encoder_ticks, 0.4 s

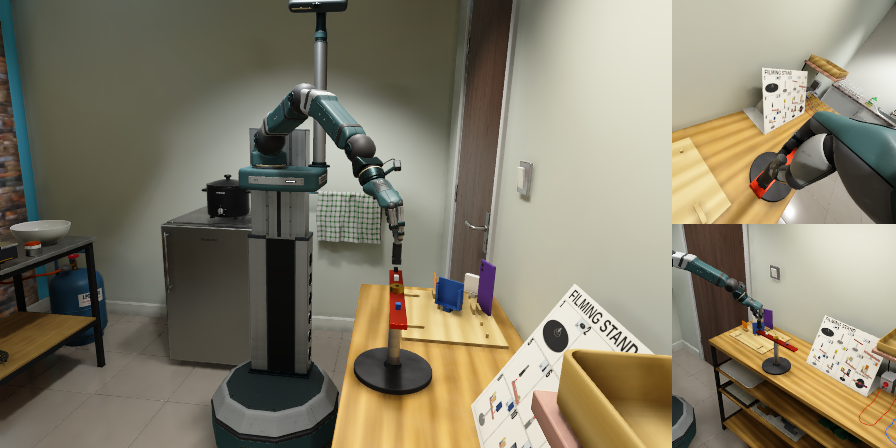R joints -37 61 57 20 23, 670 488 279, -5 25 -97, 95 32 3, 3, tips 15 34 124, 16 60 125, 7 45 63. Torso joints 836. Base. Camera 1640 461 511, -97 -12 -21, -13 99 2
1631,2745,2701,2275,2307,3,15,34,124,16,60,125,7,45,63,836,0,0,2048

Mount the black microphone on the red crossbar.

1632,2749,2704,2263,2307,0,16,44,121,17,51,122,7,45,63,836,0,0,2048
